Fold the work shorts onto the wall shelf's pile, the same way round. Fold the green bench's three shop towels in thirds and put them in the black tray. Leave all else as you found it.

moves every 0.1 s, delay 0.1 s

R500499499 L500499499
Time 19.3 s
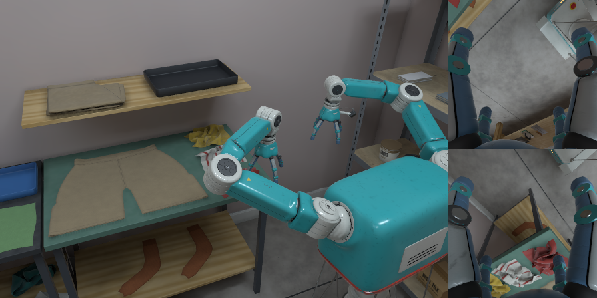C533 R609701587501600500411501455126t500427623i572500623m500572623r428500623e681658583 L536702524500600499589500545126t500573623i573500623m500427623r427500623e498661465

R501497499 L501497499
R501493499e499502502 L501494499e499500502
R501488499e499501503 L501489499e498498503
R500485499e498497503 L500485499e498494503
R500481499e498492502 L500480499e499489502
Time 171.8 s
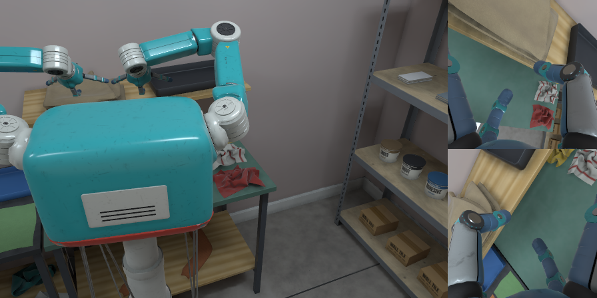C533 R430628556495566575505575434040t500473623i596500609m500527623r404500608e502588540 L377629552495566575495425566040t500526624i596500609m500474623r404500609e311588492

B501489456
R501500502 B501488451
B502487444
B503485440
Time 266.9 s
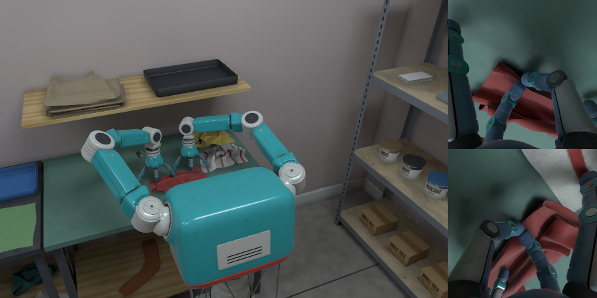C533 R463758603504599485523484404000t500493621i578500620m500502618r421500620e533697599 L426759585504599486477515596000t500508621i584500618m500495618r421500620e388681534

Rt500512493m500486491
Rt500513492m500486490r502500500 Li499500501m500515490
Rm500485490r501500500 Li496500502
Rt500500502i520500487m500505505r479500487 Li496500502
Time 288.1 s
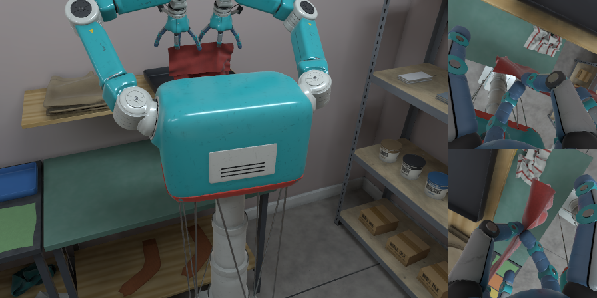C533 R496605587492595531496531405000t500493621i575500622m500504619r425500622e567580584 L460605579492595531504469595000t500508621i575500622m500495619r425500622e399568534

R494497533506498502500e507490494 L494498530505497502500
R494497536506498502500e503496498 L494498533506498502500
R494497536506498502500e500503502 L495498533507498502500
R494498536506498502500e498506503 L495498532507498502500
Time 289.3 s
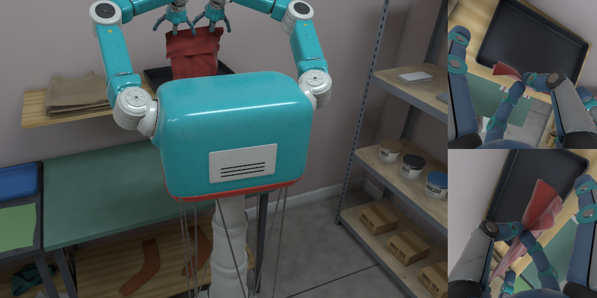C533 R487603636480582554501555417000t500492621i575500622m500504619r425500622e563583586 L452604624480582554499445583000t500508621i575500622m500495619r425500622e413575546

R491505533508499503500 L491505532508499503500
R489508532509500504500 L490509532509499503500
R488510530510500504500 L489510530510500503500
R490509526509500503500 L489510525509500503500
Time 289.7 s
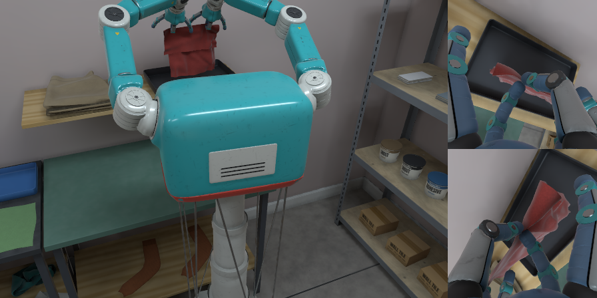C533 R483607652476574563500565424000t500492621i575500622m500504619r425500622e558589587 L448607638476574563500435576000t500508621i575500622m500496619r425500622e415580550

R492507520507500502500 L491507520507500503500
R495505514505500502500 L494505515505500502500
R497503510504500502500 L496503510504500501500
R498501505 L498501505
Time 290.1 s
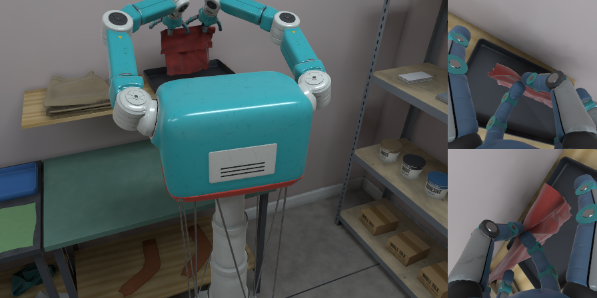C533 R479610660474568569498571430000t500492621i575500622m500504619r425500622e555592588 L444610647474568569502429571000t500508621i575500622m500496619r425500622e416583552

hold
hold
L501498498
R501498499 L501498498
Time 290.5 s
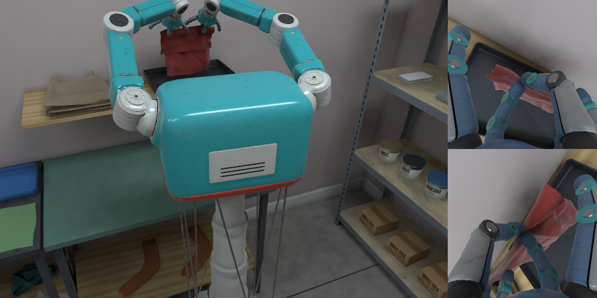C533 R479611661473566570497572431000t500492621i575500622m500504619r425500622e554593588 L444611648474566570502428569000t500508621i575500622m500496619r425500622e416583553

hold
hold
hold
hold
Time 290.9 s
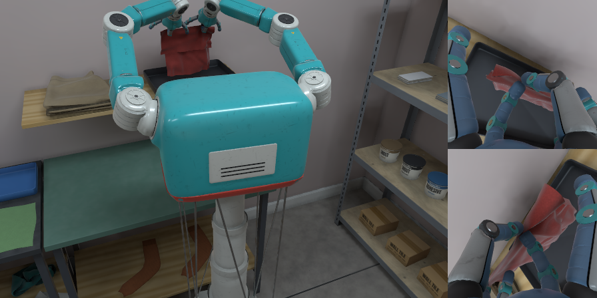C533 R479611662473566570497572431000t500492621i575500622m500504619r425500622e554593588 L444611648474566570502428569000t500508621i575500622m500496619r425500622e416583553

hold
hold
hold
hold
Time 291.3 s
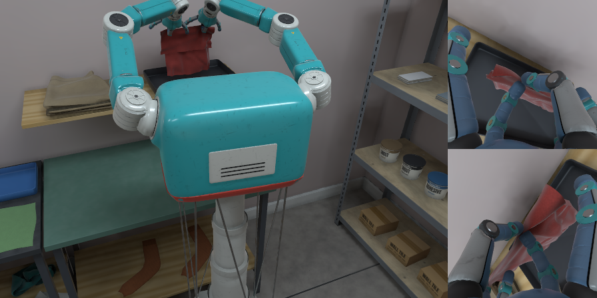C533 R479611662473566570497572431000t500492621i575500622m500504619r425500622e554593588 L444611648474566570502428569000t500508621i575500622m500496619r425500622e416583553

hold
hold
hold
hold
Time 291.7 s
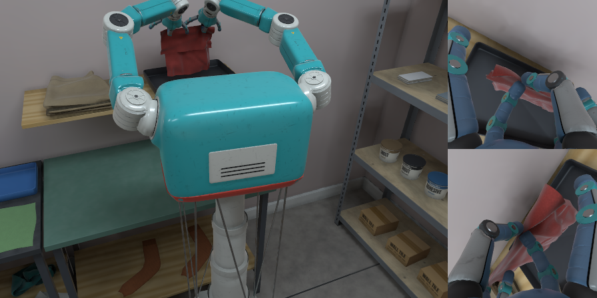C533 R479611662473566570497572431000t500492621i575500622m500504619r425500622e554593588 L444611648474566570502428569000t500508621i575500622m500496619r425500622e416583553

hold
hold
hold
hold
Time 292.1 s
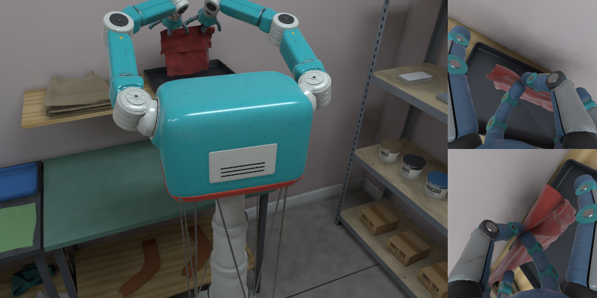C533 R479611662473566570497572431000t500492621i575500622m500504619r425500622e554593588 L444611648474566570502428569000t500508621i575500622m500496619r425500622e416583553

hold
hold
hold
R501501498501500500500 L500501498501500501500
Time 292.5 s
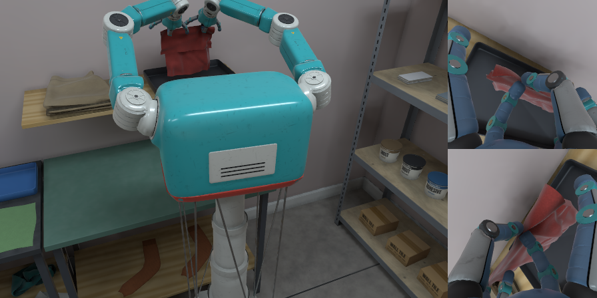C533 R479611662473566570497572431000t500492621i575500622m500504619r425500622e554593588 L444611648474566570502428569000t500508621i575500622m500496619r425500622e416583553

R501505497 L501505498502500501500
R501509497502500501500 L501509497502500501500
R501511497503500502500 L500511497503500501500
R500514500504500502500 L499513500504500501500
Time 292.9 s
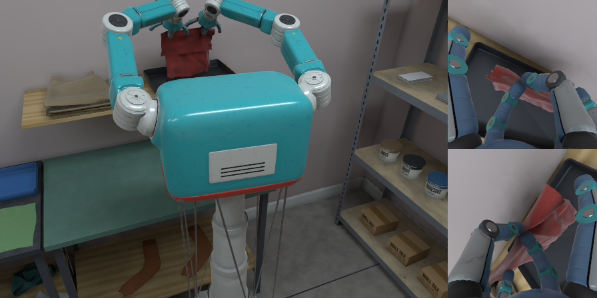C533 R479613661473565571497573432000t500492621i575500622m500504619r425500622e556594589 L444613648473565571503427568000t500508621i575500622m500496619r425500622e415584553

R499516503504500501500 L499515503504500501500
R497515508504500501500 L497516507504500502500
R495515511505500502500 L496515511505500502500
R495514512505500502500 L495513513505500502500
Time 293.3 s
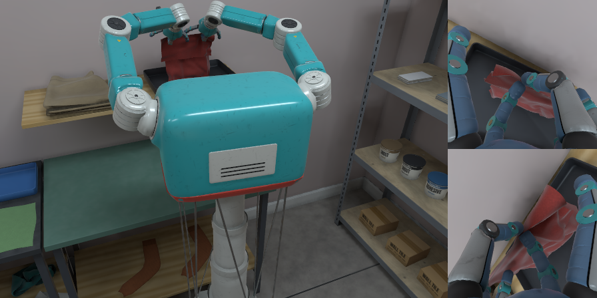C533 R478620663472560575495577437000t500493621i575500622m500504619r425500622e558598591 L444620650472560575505423563000t500508621i575500622m500496619r425500622e413587554

R495514512505500502500 L495513512505500502500
R495513512505500502500 L495514512505500502500
R495514512505500502500 L495514513505500502500
R495514513505500502500 L495514513505500502500
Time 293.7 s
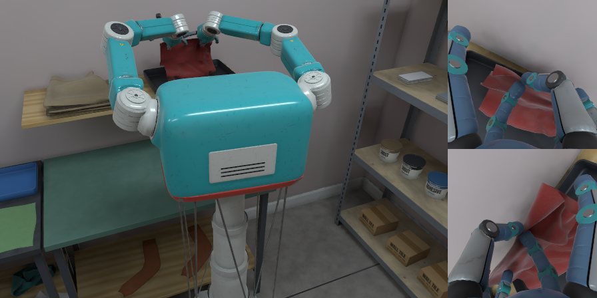C533 R476627669470553579493582443000t500492621i575500622m500504619r425500622e556604592 L441627656470553579507419558000t500508621i575500622m500496619r425500622e414592556

R495514513505500502500 L495514512505500501500e505509505
R496513512504500502500 L495513512504500501500e505510504
R496513511504500502500 L495512512505500502500
R496514512505500501500 L495515512505500502500
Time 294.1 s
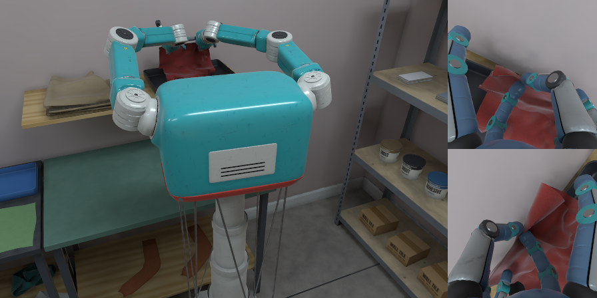C533 R473634676469546583490585449000t500492621i575500622m500504618r425500622e551611592 L439634663469546583509415551000t500508621i575500622m500496619r425500622e417599559

R495514513505500501500 L495514512505500502500
R495514513505500502500 L495514512505500502500
R496514512505500502500 L495513512505500502500
R496511510505500502500 L496511510504500501500
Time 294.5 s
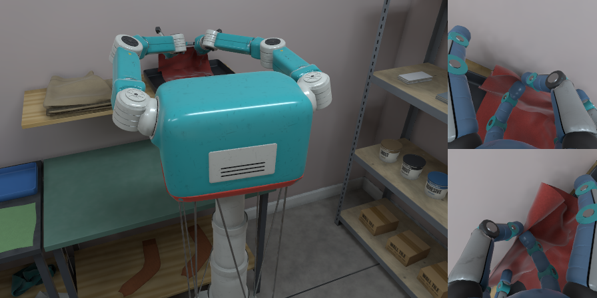C533 R471641682468540586488588455000t500492621i575500622m500504618r425500622e545617590 L436641669468539586512411545000t500508621i575500622m500496619r425500622e420606561

R497508508 L496508507503500501500
R498506505502500501500 L497507505503500501500
R498503503502500501500 L498504504
R500501501
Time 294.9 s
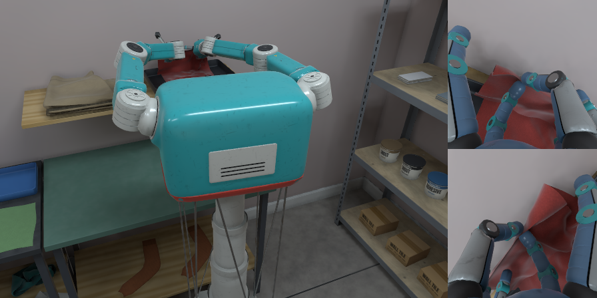C533 R470645686467536587487590458000t500492621i575500622m500504618r425500622e540621588 L435645672467535588513410541000t500508621i575500622m500496619r425500622e422610562

R500499499501500500500
R501498499
hold
hold
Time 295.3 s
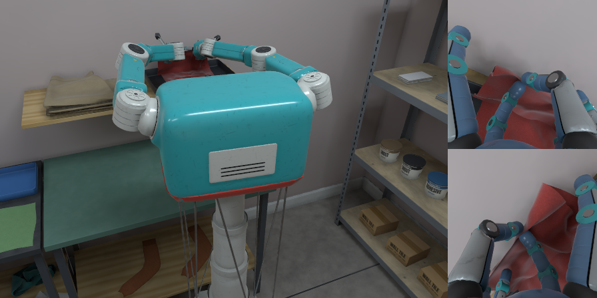C533 R470645686467534588487591460000t500492621i575500622m500504618r425500622e539622588 L435645673467535588513410541000t500508621i575500622m500496619r425500622e422611562

hold
R501499497499500500500 L501500497499500500500
R502500495498500499500 L501501495498500500500
R503502493497500499500 L502501493497500499500
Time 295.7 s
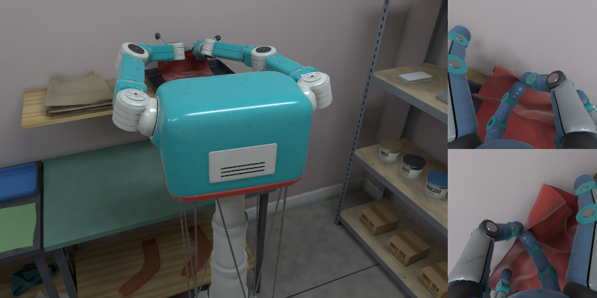C533 R470646686467535588487590459000t500492621i575500622m500504618r425500622e540621588 L435646672467536587513410542000t500508621i575500622m500496619r425500622e422610562

R504503492495500498500 L503502492496500498500
R505504490493500498500 L505504490494500497500
R504505488493500497500 L505505488493500497500
R505506487493500497500 L505506487492500497500
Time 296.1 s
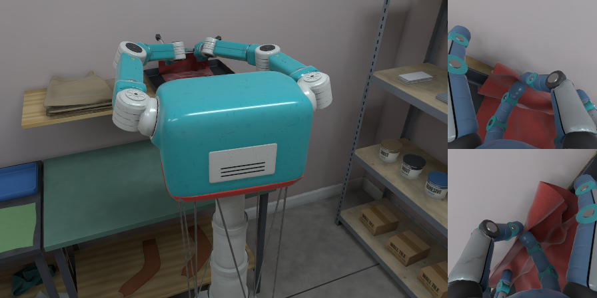C533 R471648683468542585489587453000t500492621i575500622m500504618r425500622e543620590 L436648670468542585511412547000t500508621i575500622m500496619r425500622e420609561

R505506486492500497500 L505506487492500497500
R506506486492500497500 L505506487492500497500
R505506487492500496500 L505506487492500497500
R505507488492501496500 L504506488492501496500
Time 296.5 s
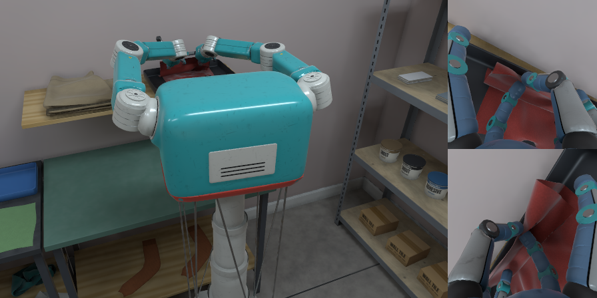C533 R473651677470553580493582443000t500492621i575500622m500504618r425500622e548619591 L438651664470553579507418557000t500508621i575500622m500496619r425500622e418608561

R504506489493501496500e500495500 L504507488493501495500e495500499
R504506490494501495500 L504507489494501495500e494499498
R503506490494502494500 L503506490495502495500e492499498
R503506490494502494500 L503505491495502494500
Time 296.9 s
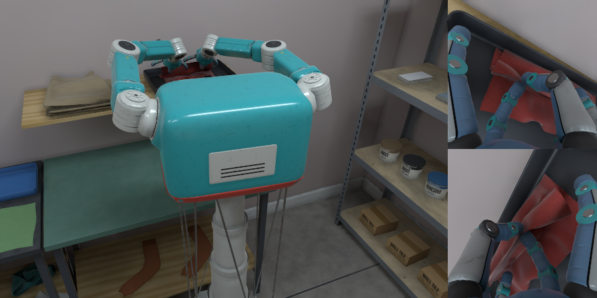C533 R475655673475563574497576435000t500492621i575500622m500504618r425500622e548617591 L440655659475563573502425566000t500508621i575500622m500496619r425500622e416607560

R503508489495502494500 L503508490494502494500
R504506490495502494500 L504507490494502494500
R504506490494502494500 L504507490494502494500
R503506490494502494500 L504506490494502494500
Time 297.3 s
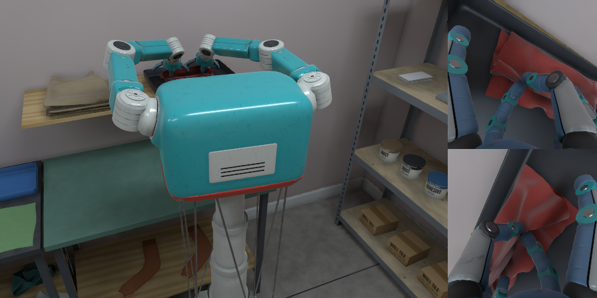C533 R477659668484572568502569428000t500492621i575500622m500504618r425500622e545617590 L442659655484572568497431572000t500508621i575500622m500496619r425500622e412608559

R503506490494501494500 L503506490494502494500
R503505492495501495500 L503505491495502495500
R502504493496501496500 L503504493496501496500
R502503494497501497500 L502502495497501497500
